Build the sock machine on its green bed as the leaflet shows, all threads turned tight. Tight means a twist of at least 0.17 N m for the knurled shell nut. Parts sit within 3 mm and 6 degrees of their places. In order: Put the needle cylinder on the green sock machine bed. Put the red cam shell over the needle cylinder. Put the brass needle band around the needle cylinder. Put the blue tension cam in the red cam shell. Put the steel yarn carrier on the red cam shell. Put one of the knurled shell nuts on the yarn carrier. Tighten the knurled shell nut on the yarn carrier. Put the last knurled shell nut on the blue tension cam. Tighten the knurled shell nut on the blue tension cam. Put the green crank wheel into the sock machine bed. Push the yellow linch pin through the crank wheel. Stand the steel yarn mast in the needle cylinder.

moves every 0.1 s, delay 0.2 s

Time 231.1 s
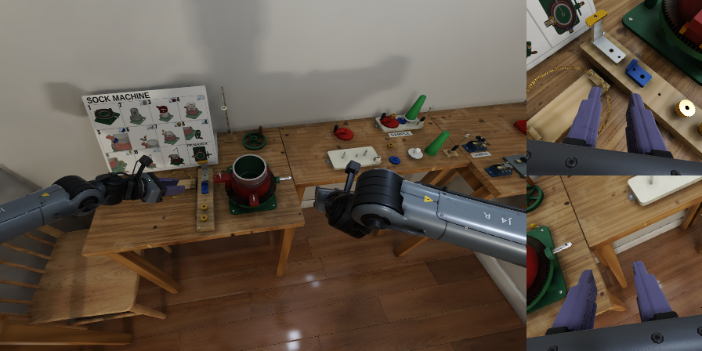C553 R546636339507571570599502488042e608565265 L428661362554567551569500428030e371574264

hold
hold
L503515503
L506529507
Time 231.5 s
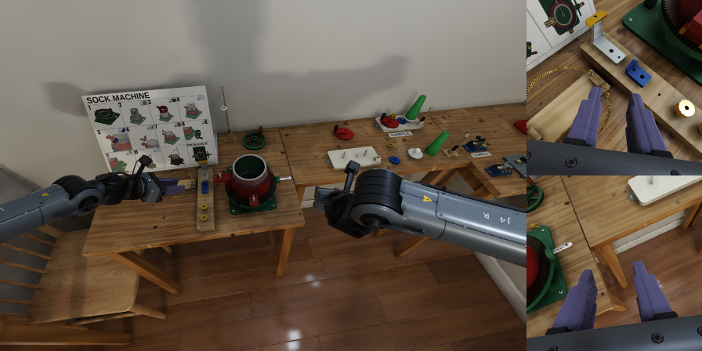C553 R546636339507571570599502488042e608565265 L428661362554567551569500428030e370574264

L506529505
R500500500 L503522502500499500500
L500512500
L500504500
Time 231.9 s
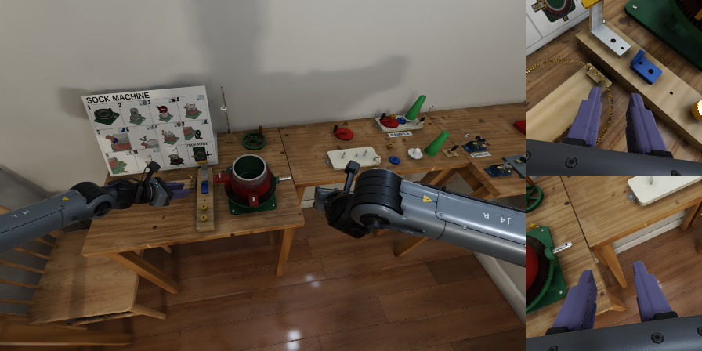C553 R546636339507571570599502488042e608565265 L430672364554567551569500428030e375580268

hold
L500500500500500500470
hold
hold
hold
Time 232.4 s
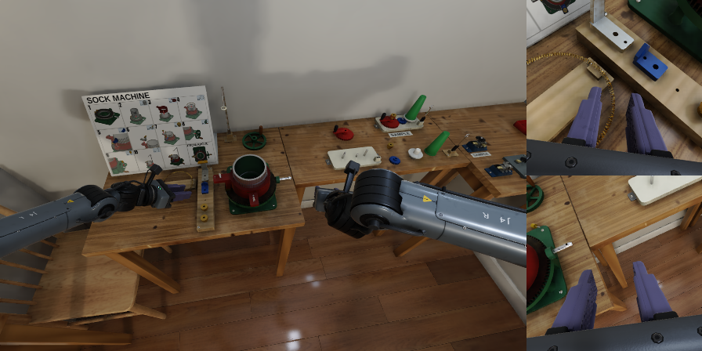C553 R546636339507571570599502488042e608565265 L430673364554567552569500428030e376581268

hold
hold
hold
hold
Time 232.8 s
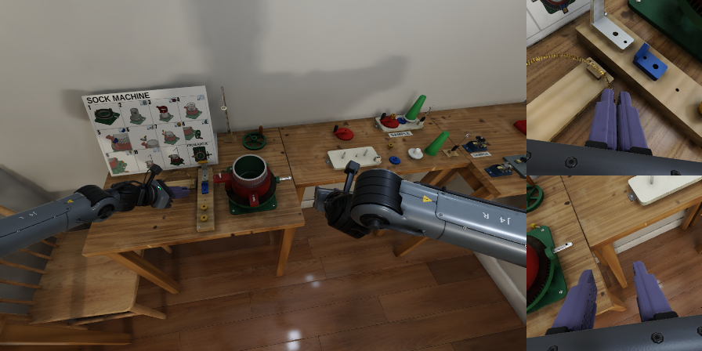C553 R546636339507571570599502488042e608565265 L430673364554567552569500428005e376581268

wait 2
R515498499500502500500 L501485500
R530496498500504500500 L504469500500498500500
R537494497500505500500 L515461500500497499500
R539494497499505499500 L525460498500496498500
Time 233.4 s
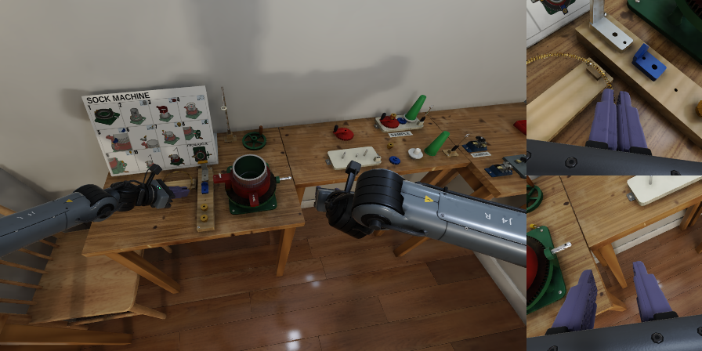C553 R550636339508571570599502486042e612565262 L430668364553567552570500428005e373577267

R541494497499505499500e520494480 L533461498500496498500e500484499
R541494496500506500500 L537465498500497498500e503484504
R541494495500506500500 L541469499500497498500e507487508
R541494495500505499500 L542471499499497498500e512489512
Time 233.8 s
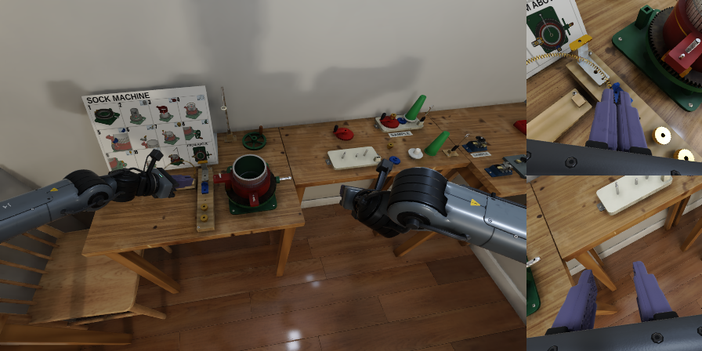C553 R568633338514571569598502478042e621563253 L442651363552565555574498433005e373570266

R541494495501505499500 L544473499499497498500e514490514
R541494494501506499503 L545476498499497498500e518489516
R541493494501506499500 L547479499499497498500e521490518
R540494493500506499500 L547481499498497499500e524492519
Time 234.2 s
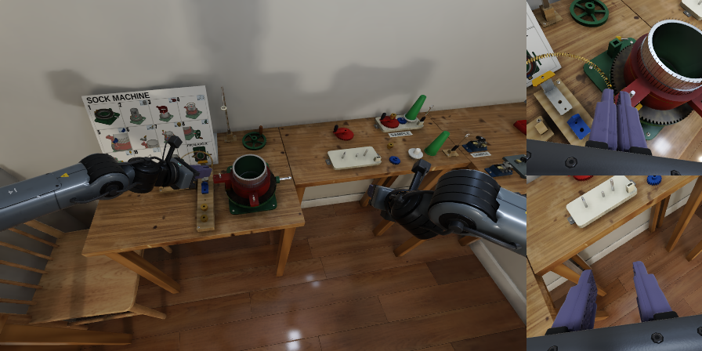C553 R586631335521571568595501470042e630564242 L461639362551564557577495436005e379566272

R540493493501506499500 L548481499498498499500e529490521
R540495492501505499500 L548486498498497498500e531491520
R539493492501505499500 L549488498498497498500e534493520
R538492492502506499500 L548494498497497498500
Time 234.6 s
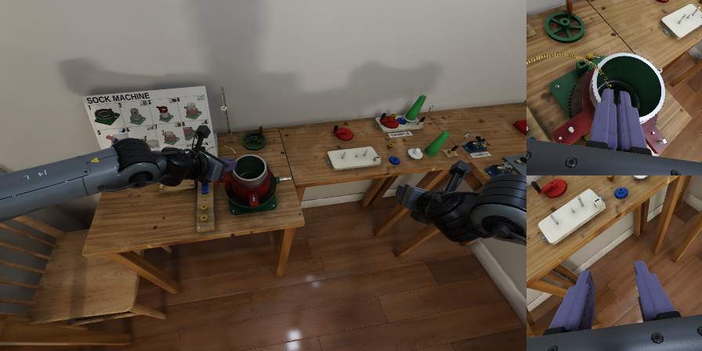C553 R604627332528570566592500461045e636564231 L482630362550565557579492440005e391561281

R535493492502505499500 L537505498496496498500
R530495492502504499500 L524515498497496498500
R518497495501503499500 L512512499498498498500
hold
